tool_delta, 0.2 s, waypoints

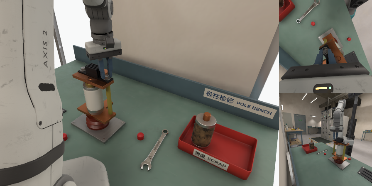R -118 331 608, 0 100 -1, -88 -1 -47, 16. Base. Camera 594, 0 56 83, 100 0 0

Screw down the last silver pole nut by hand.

R500499500501500508484 B500500500
